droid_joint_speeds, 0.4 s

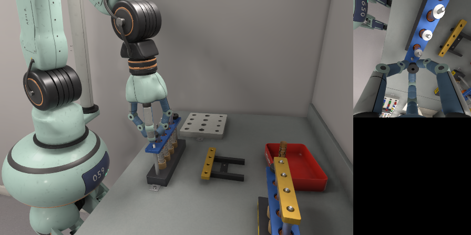R joints 16 -4 127 3 48 -8, 308 -85 152, 0 0 -100, 99 -16 0, 20, tips 0 -15 146, 16 9 146, -17 10 146. Torso joints 255. Base. Camera 511 -525 406, -27 87 -41, 96 26 -7

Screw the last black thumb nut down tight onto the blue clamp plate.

[0.02, 0.05, 0.06, 0.10, -0.08, -0.09, 0.96, 0.000, 0.000, 0.000, 0.000, 0.000, 0.000, 0.000, 0.000, 0.000, 0.000, 0.000, 0.000, 0.000]
